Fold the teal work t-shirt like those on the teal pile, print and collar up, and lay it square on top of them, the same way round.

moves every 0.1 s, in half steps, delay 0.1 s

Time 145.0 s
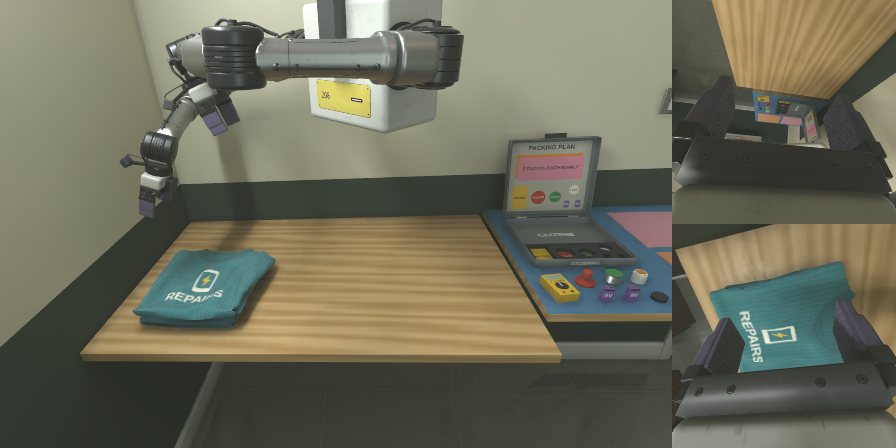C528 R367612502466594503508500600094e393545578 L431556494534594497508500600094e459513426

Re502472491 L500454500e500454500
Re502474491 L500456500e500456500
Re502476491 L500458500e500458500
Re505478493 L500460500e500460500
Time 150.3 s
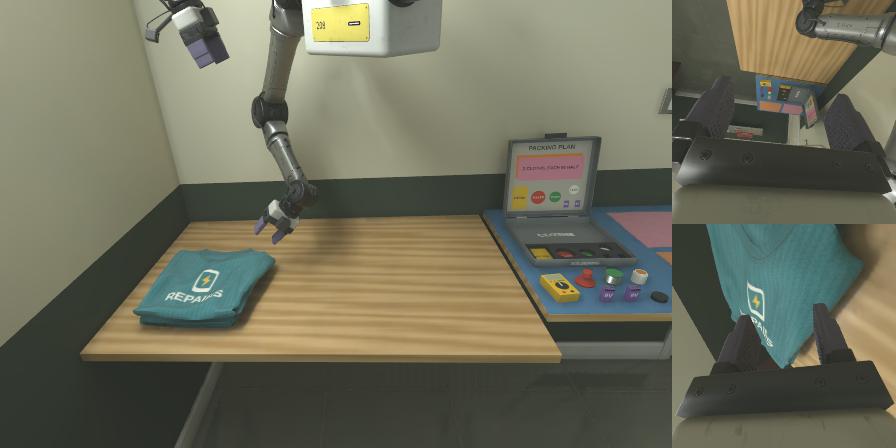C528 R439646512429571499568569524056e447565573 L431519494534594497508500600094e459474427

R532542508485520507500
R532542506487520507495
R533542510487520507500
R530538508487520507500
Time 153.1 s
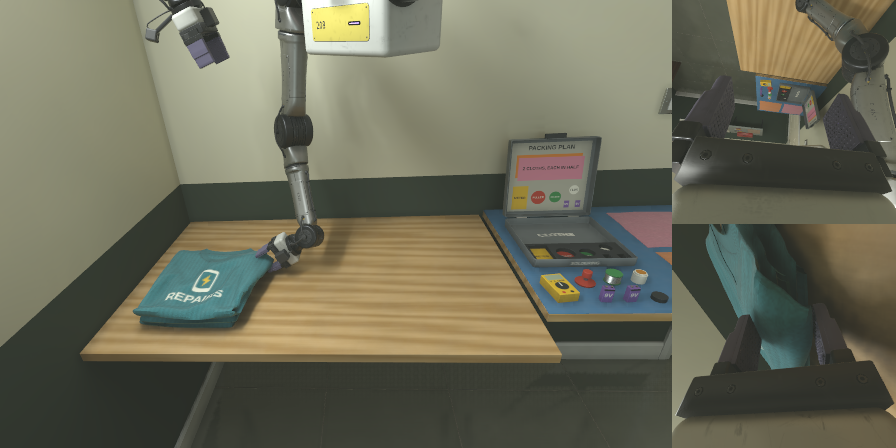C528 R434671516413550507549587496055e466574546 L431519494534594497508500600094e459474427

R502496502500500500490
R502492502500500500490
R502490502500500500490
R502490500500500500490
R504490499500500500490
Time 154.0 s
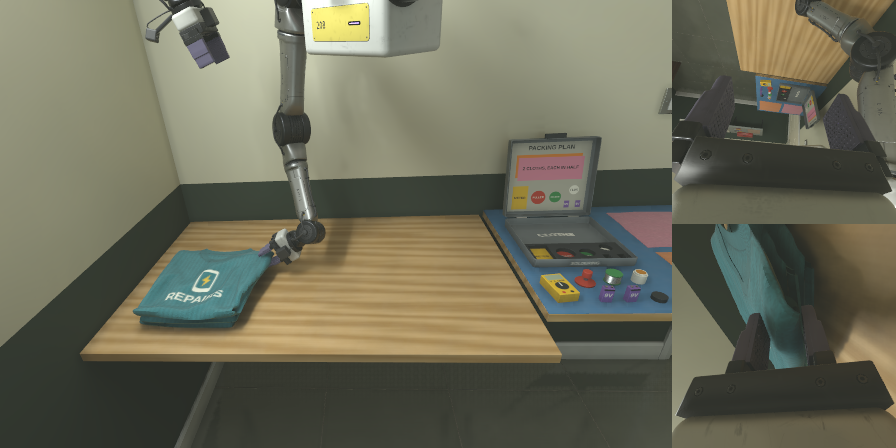C528 R435667516414550507550587496031e464574552 L431519494534594497508500600094e459474427

R502498500
hold
hold
hold
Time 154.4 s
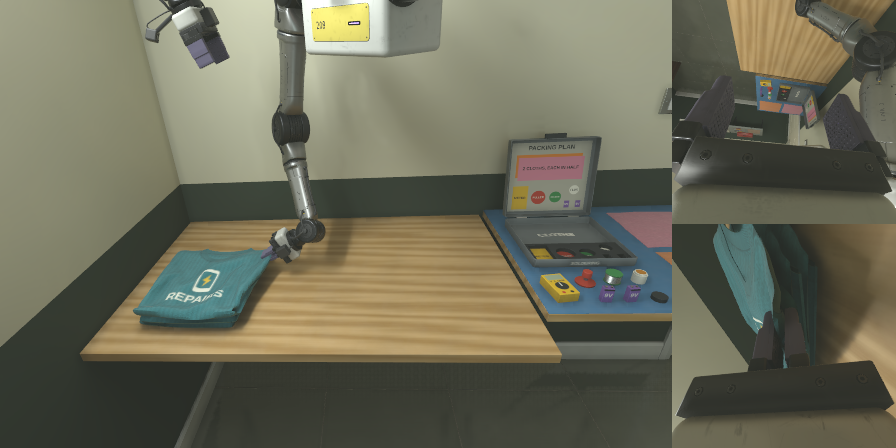C528 R435667516414550507550587496007e463573553 L431519494534594497508500600094e459474427

hold
R498494500
R496490501
R490492502
R484496503
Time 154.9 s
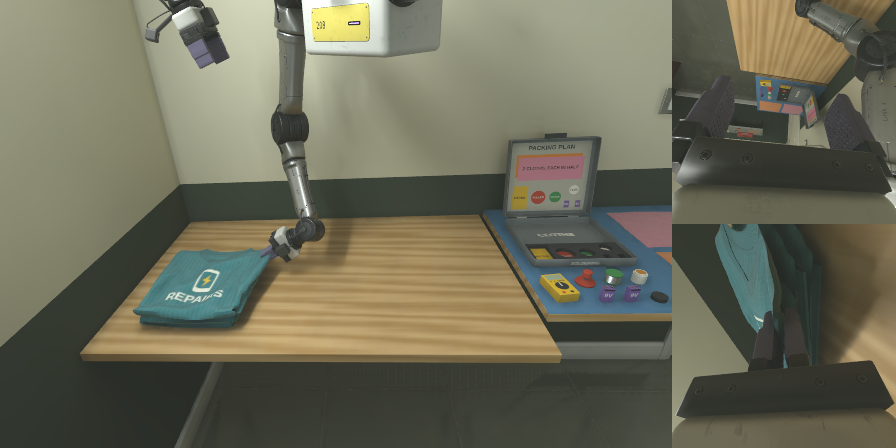C528 R435666516414550507550587496006e463573554 L431519494534594497508500600094e459474427

R478498502
R474498503
R472498504
R472500504
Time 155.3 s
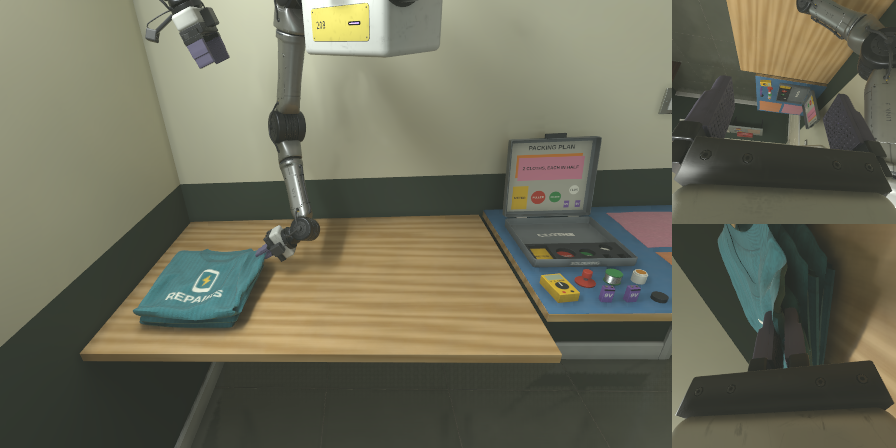C528 R430665516414550507550587496006e460573555 L431519494534594497508500600094e459474427

R470500504e478496500
R470498504
R470496504
R474498503
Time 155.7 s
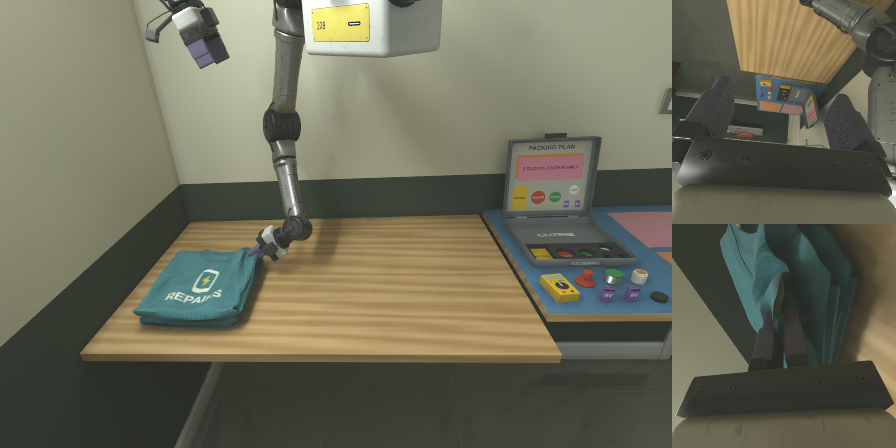C528 R424665517414550507550587496006e456572555 L431519494534594497508500600094e459474426

R478500502
R482500502
hold
R496500501
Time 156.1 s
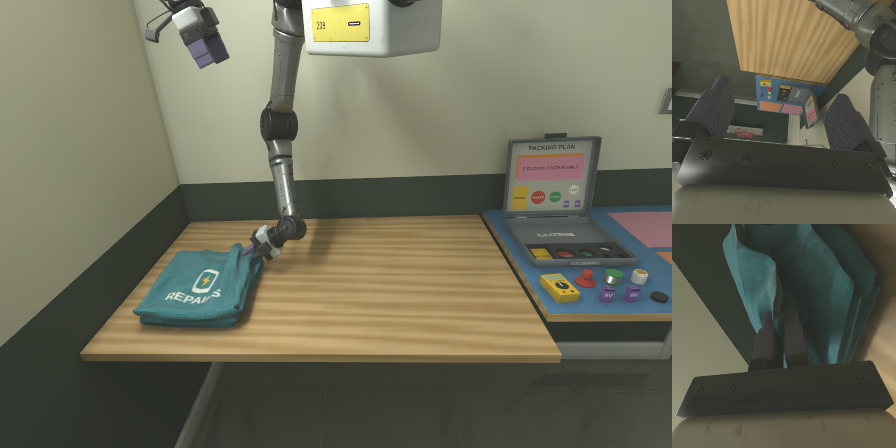C528 R420665518414550507550587496006e454571556 L431519494534594497508500600094e459474426

hold
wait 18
R500500500499500494500
R500498500498500488500
R498498502498500482500
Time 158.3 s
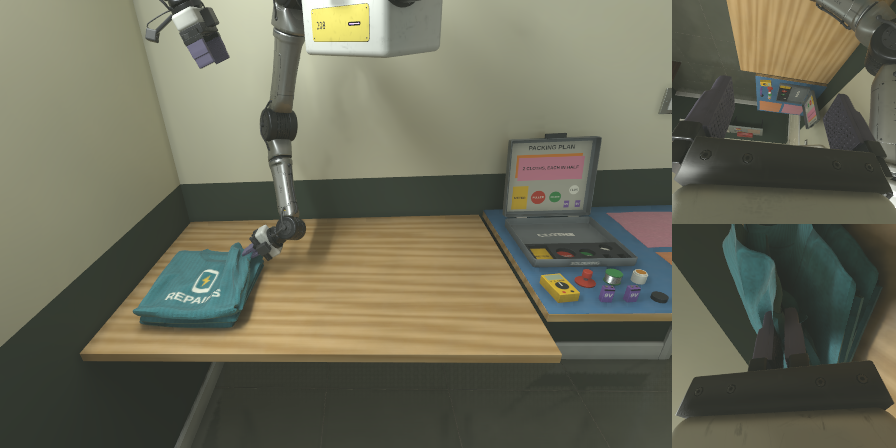C528 R420665517414551507551586496006e453571556 L431519494534594497508500600094e459474427

R498498500500500478500
R498500500499500474500
R498500500498500470500
R498500500498500468500
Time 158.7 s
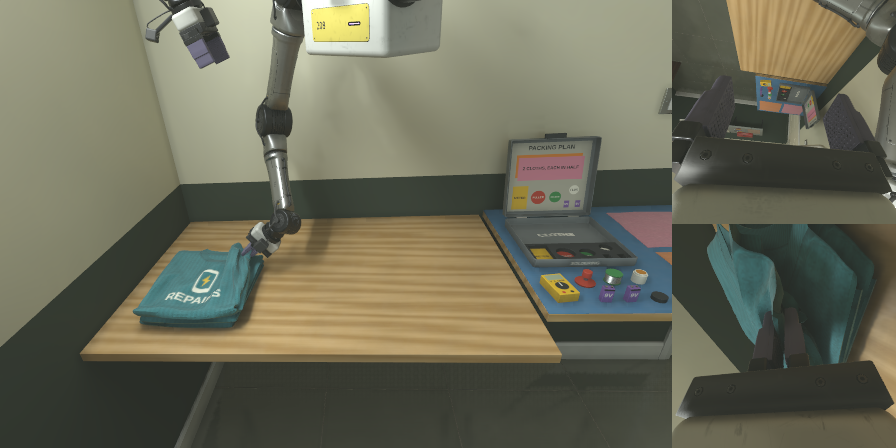C528 R420664518423563507563577495006e449569562 L431519494534594497508500600094e459474426

R500498500497500466500
R500498500497500464500
R500498500497500464500
R500500500497500466500
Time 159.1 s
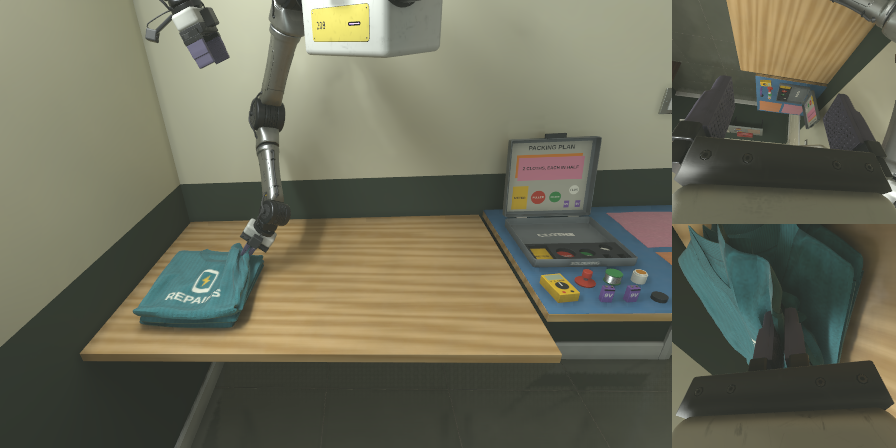C528 R420664518440580505579560494006e443565569 L431519494534594497508500600094e459474426

R502500500496500468500
R500498500496500472500
R498498500497500474500
R500500498500500478500
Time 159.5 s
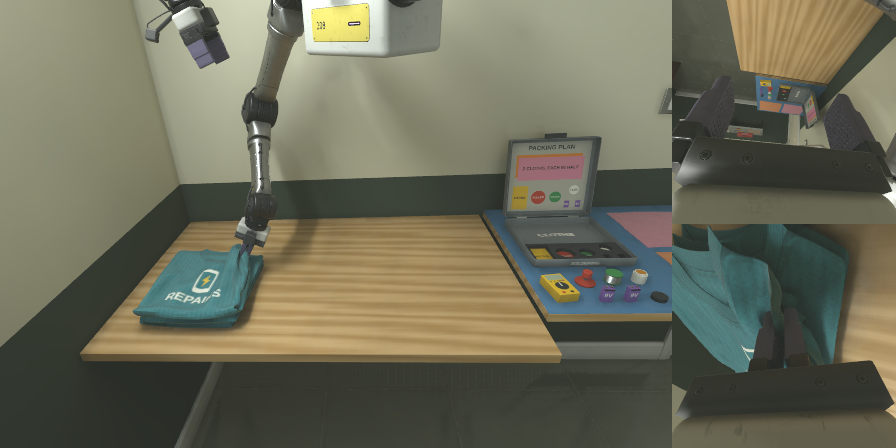C528 R420664518459591503591541493006e437562572 L431519494534594497508500600094e459474426

R500500500501500484510e479488498
R504498499500500490508
R504498501499500496522
R510500500
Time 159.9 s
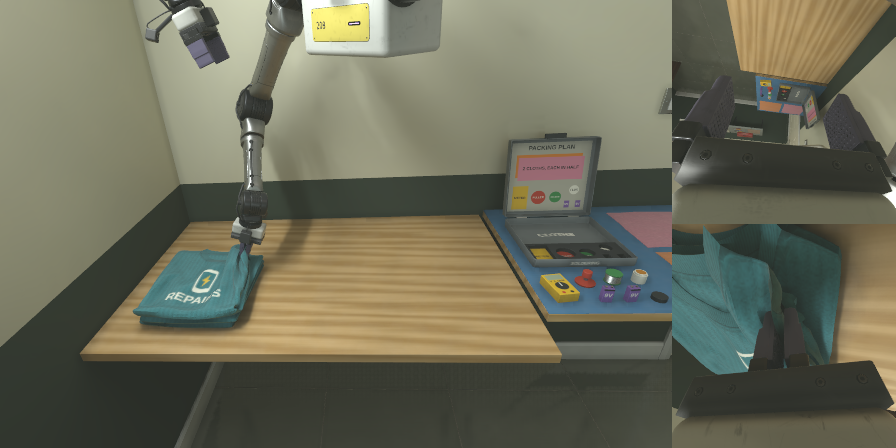C528 R420663517470595502595530492012e434560572 L431519494534594497508500600094e459474426

R512498500500500500520
R514488499
R512478500
R510464500
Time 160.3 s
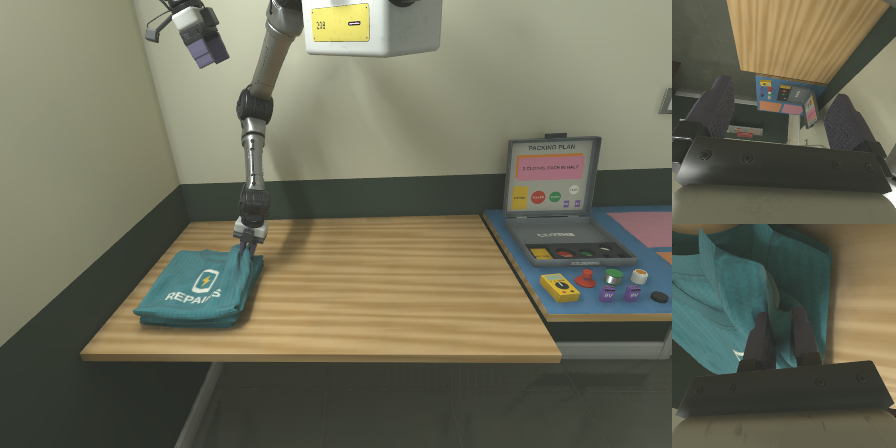C528 R422662517470596502595530492025e434560573 L431519494534594497508500600094e459474427

R510452500
R512448500
R512454500
R508472498
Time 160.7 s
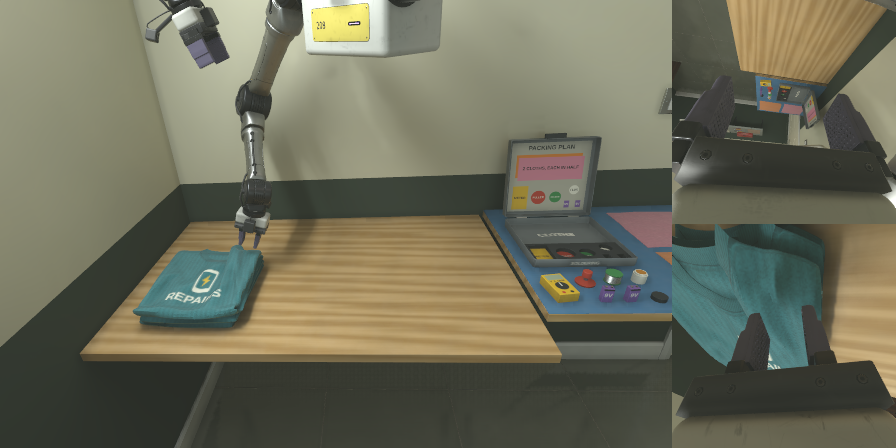C528 R425653517470595502595530492036e432557579 L431519494534594497508500600094e459474426

hold
hold
R500500498
hold
hold
